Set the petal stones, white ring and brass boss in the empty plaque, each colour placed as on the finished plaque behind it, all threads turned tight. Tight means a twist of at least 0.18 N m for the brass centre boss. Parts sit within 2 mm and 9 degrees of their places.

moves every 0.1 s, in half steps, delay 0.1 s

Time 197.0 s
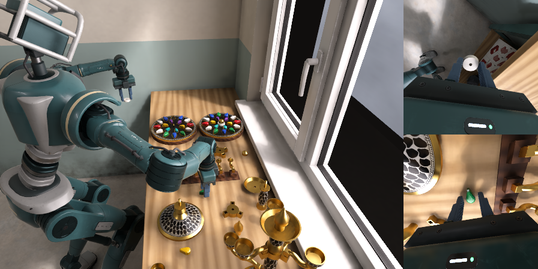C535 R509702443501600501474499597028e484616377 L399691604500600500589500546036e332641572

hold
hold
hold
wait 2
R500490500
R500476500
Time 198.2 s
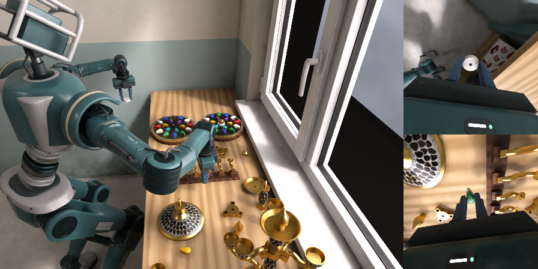C535 R507684448501600501481499598019e483616376 L399691604500600500589500546036e332641572

R470480598498538501500
R467496609500542500500
R465498612502544499500
R467500609502546499500e552502604
R467500609502546499500e543496608
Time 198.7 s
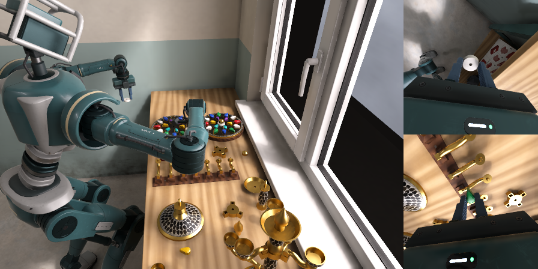C535 R498681476500600500520500598019e500618401 L399691604500600500589500546036e332641572

R467500609502546499500
R466500607500546500500
R465500610500546500500
R464500608502544499500
R465500610502544499500
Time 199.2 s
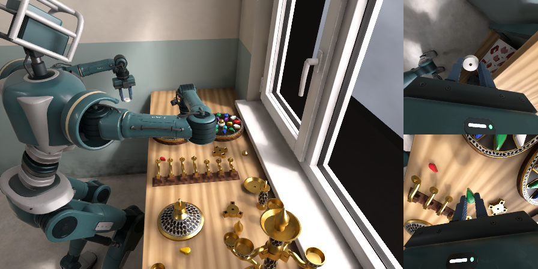C535 R488681506500600500559500580019e505619433 L399691604500600500589500546036e332641572

R467500609502544499500
R467500609502544499500e477496608
R467498609502546499500
R467498611502546499500
R467500609502544499500
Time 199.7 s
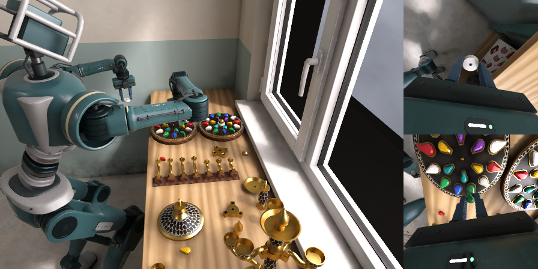C535 R478681537500600500587500548019e497619464 L399691604500600500589500546036e332641572

R467500609502544499500
R467500609502542499500
R467506603502534499500
R470514592502524499500
R477530557502514499500
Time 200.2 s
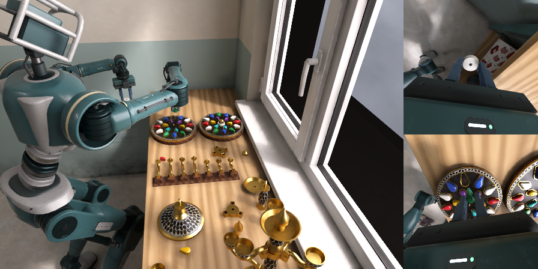C535 R469682565499600500599501516019e477621490 L399691604500600500589500546036e332641572

R485542521502506499500
R494538502
R498524494
R500512494500500500500
R501506496
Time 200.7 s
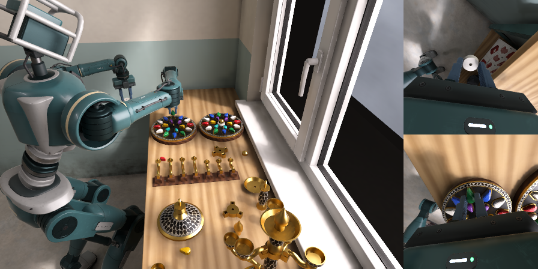C535 R466690567500600501599500513019e474625492 L399691604500600500589500546036e332641572

hold
hold
hold
R501508498
R502514493500502500500
R502518491
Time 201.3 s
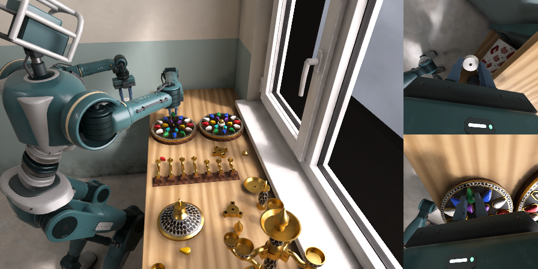C535 R467692566500600501599500513019e474626491 L399691604500600500589500546036e332641572

R500518492
R498516494
R499510498
R500504500
R500502500
